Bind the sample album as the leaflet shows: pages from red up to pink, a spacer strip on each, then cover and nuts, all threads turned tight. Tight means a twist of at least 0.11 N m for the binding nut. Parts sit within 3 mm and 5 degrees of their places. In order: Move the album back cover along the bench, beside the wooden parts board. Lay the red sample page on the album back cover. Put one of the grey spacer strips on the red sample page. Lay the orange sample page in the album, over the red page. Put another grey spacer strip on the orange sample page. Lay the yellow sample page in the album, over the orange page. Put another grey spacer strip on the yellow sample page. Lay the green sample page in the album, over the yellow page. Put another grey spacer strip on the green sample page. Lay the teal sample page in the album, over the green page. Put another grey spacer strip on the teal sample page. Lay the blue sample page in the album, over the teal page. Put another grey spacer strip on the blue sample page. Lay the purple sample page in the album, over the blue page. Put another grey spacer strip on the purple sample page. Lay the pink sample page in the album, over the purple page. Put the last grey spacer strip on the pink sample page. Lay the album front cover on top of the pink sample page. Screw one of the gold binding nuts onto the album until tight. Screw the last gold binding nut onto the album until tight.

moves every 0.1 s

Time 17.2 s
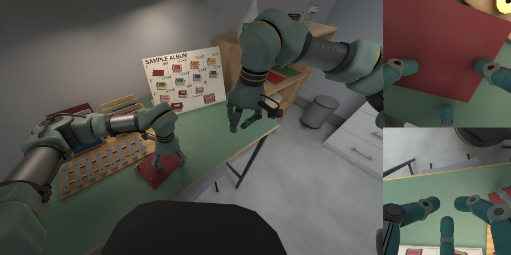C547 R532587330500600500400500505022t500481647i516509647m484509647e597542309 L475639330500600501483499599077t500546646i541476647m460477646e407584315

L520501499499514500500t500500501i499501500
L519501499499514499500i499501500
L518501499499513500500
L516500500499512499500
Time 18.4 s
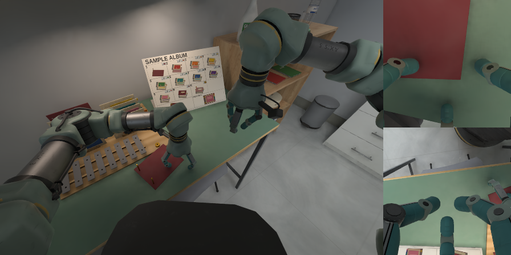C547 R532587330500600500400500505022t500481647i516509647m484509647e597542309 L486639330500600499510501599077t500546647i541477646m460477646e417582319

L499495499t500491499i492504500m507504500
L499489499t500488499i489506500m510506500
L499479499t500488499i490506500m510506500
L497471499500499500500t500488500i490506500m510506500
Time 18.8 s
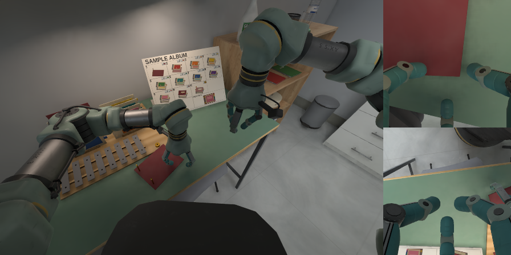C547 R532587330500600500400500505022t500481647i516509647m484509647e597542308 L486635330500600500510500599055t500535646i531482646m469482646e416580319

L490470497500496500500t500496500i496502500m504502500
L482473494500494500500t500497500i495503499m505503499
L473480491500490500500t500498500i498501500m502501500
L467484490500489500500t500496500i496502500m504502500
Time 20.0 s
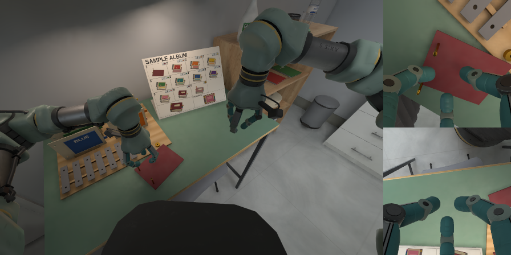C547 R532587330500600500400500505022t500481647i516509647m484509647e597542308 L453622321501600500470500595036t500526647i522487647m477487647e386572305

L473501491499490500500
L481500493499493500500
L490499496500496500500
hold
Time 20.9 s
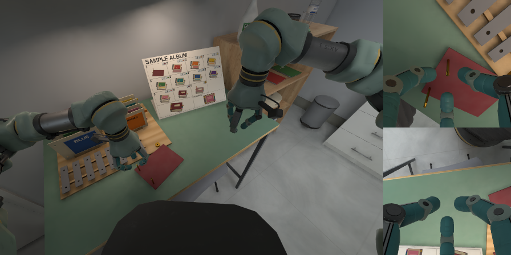C547 R532587330500600500400500505022t500481647i516509647m484509647e597542309 L446624319501600500462500592030t500522647i520489647m479488647e379573298

L501522500500500501500t500498499i498501499m502501499
L501527499t500495498i493504497m506503498
L501527499500501501500t500499500i499501500m502501500
L500523499t500496499i495503498m505503498
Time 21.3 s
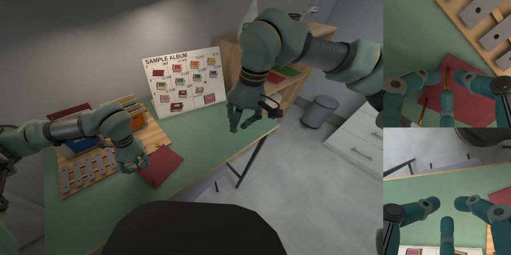C547 R532587330500600500400500505022t500481647i516509647m484509647e597542309 L446631319500600500462500592021t500518646i515491646m483490646e380578297

L500518499t500492497i491505496m509505496
L500512499t500501501i502499501m499500501
L501507499m497498502
Lt500506502
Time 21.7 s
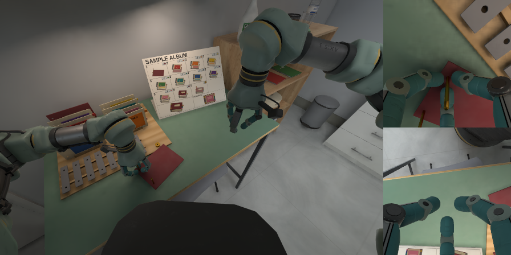C547 R532587330500600500400500505022t500481647i516509647m484509647e597542309 L446638319500600500462500593016t500517646i513492645m486492645e380581296

L501500499
hold
Lt500495500i496502500m503502500
Lt500495500
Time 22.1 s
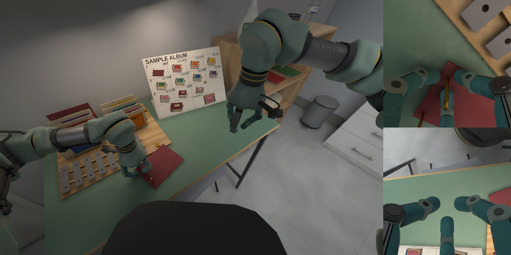C547 R532587330500600500400500505022t500481647i516509647m484509647e597542309 L446639319500600500462500593018t500517647i515491647m485491646e380581296

Li495503500m504502500
Lt500495500i495503500m504502500
Li496503500m504502500
Lt500495500i495503500m504502500
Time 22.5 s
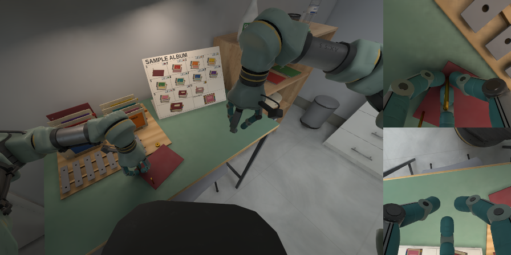C547 R532587330500600500400500505022t500481647i516509647m484509647e597542309 L446639319500600500463500593007t500511647i510494647m489494646e380581296

Lt500495500i495503500m504503500
Lt500495500i495503500m504503500
Lt500501500i499500499m504503500
Lt500498499i497502498m502501499
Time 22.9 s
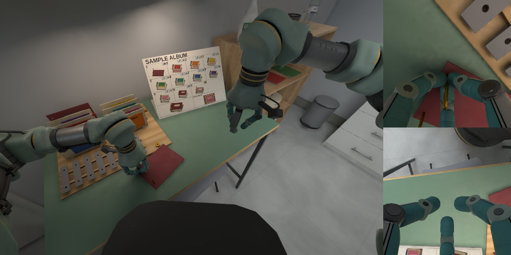C547 R532587330500600500400500505022t500481647i516509647m484509647e597542309 L446639319500600500462500593003t500510647i508495648m492496647e380581296

Lt500493496i491506494m507504495
Lt500487494i485509491m512506492
Lt500489495i487508492m511506493
Lt500490495
L500496499
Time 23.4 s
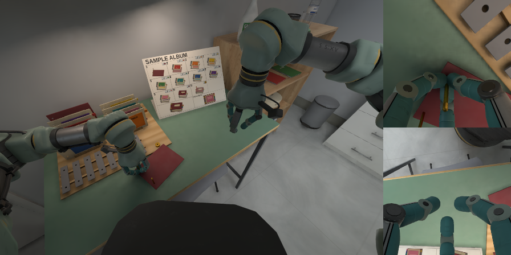C547 R532587330500600500400500505022t500481647i516509647m484509647e597542309 L446639319500600500462500593000t500508647i507495647m493496646e380581296

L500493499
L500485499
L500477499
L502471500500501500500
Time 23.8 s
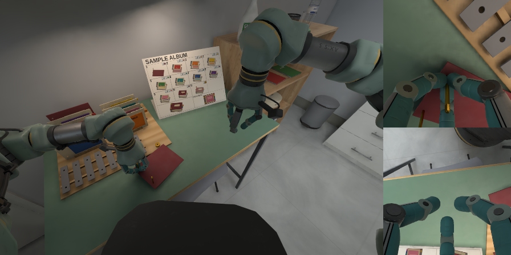C547 R532587330500600500400500505022t500481647i516509647m484509647e597542309 L446635319500600500463500593000t500508647i506496647m493496646e380579297

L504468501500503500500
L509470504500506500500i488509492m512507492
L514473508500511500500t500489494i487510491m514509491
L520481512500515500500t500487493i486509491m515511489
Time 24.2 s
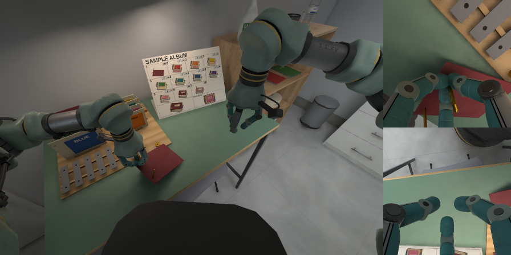C547 R532587330500600500400500505022t500481647i516509647m484509647e597542309 L449625321500600500469500595000t500508647i504498645m493494646e382573301

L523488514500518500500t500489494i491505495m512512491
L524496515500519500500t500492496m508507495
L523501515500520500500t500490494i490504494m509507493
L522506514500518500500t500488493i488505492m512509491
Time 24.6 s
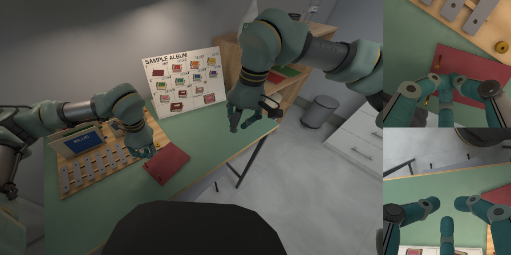C547 R532587330500600500400500505022t500481647i516509647m484509647e597542308 L456622326500600500491500600000t500509647i503500645m494495646e389570307

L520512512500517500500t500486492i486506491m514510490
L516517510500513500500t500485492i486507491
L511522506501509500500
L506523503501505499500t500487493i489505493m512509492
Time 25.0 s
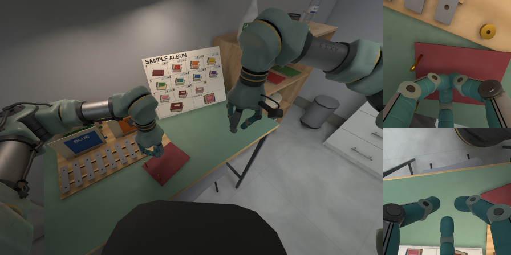C547 R532587330500600500400500505022t500481647i516509647m484509647e597542308 L462628331499600499508501600000t500509647i503500645m494494646e395572311

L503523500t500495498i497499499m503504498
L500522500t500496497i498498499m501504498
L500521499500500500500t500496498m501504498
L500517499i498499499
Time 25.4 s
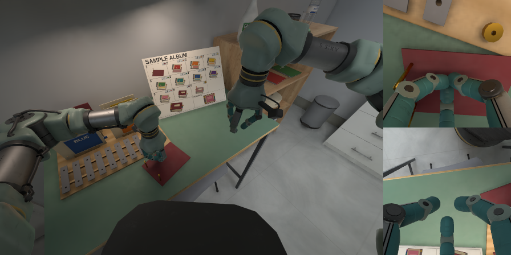C547 R532587330500600500400500505022t500481647i516509647m484509647e597542308 L463635331500600500510500599000t500509647i504498645m492495647e396577310

L500512499t500497498
L500507499t500499498i500500499m502501498
Lt500506500i506496501m496497500
Lt500514501i514492502m489493501
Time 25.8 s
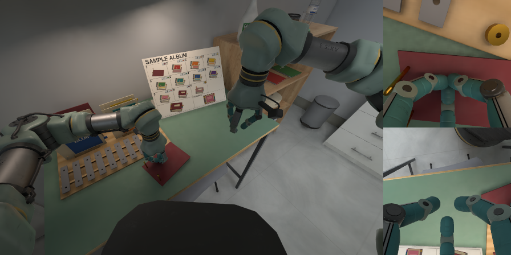C547 R532587330500600500400500505022t500481647i516509647m484509647e597542309 L463639331500600500510500599001t500509645i505496645m491496646e396579310

Lt500516501i516491501m487492501
Lt500517502i513493501m487491502
Lt500514503i510495501m489493502
Lt500512503i504499501m491494502
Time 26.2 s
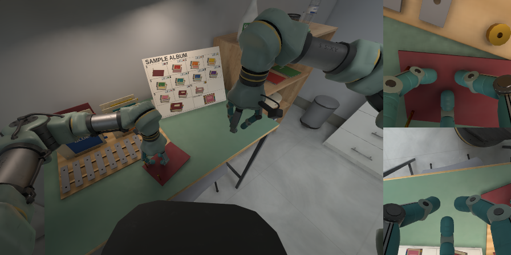C547 R532587330500600500400500505022t500481647i516509647m484509647e597542309 L463639331500600500510500599025t500519644i519488646m483491645e396579310

Lt500508503i500501500m496497502
Lt500499500i492505497m506503498
Lt500492498i486508494m513507495
Lt500489497i484509493m517509493
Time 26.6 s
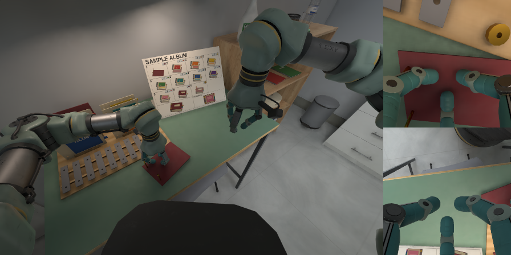C547 R532587330500600500400500505022t500481647i516509647m484509647e597542309 L463639332501600500510500599026t500521644i518489645m481489645e396579310

Li489507494m512507494
Lt500508504i510495505m491495505
Lt500513506
L500496498t500516506
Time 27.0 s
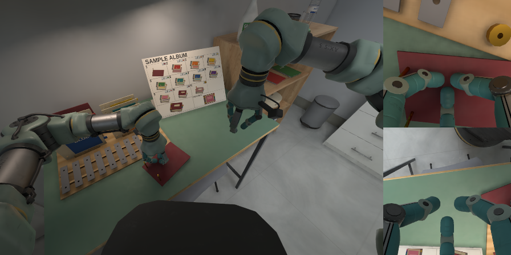C547 R532587330500600500400500505022t500481647i516509647m484509647e597542308 L463640331500600500510500599015t500515643i515492645m487493644e396579310

L500489499t500515506m492495503
L500479500t500513505m494496502e501491503
L500466500t500507502m498499500e500484504
L500460499t500497499
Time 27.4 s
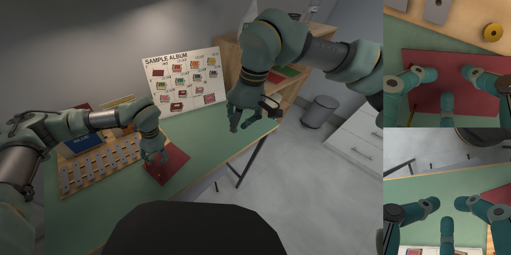C547 R532587330500600500400500505022t500481647i516509647m484509647e597542308 L463635331500600500510500599034t500529649i520489647m479488647e396576311

L500464498t500494498
L500475498t500494498m501500500
L500487499
Lt500498499
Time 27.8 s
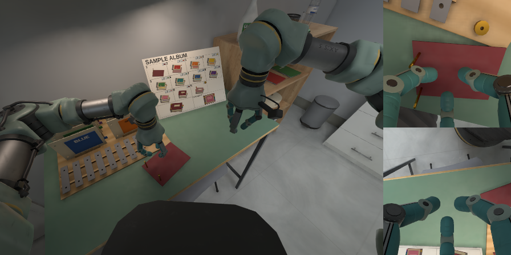C547 R532587330500600500400500505022t500481647i516509647m484509647e597542309 L463624331500600500510500599030t500524647i520489647m480488647e395571312

hold
hold
hold
hold
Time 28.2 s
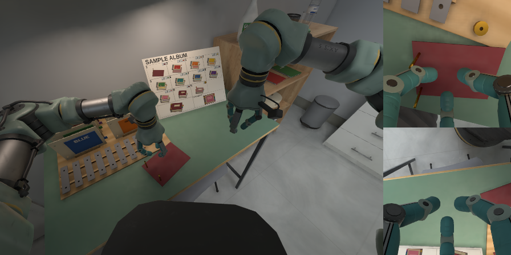C547 R532587330500600500400500505022t500481647i516509647m484509647e597542308 L463624331500600500510500599030t500523646i520489647m480488647e396571312

hold
hold
hold
hold
L500498498t500503500i502498500m498499500
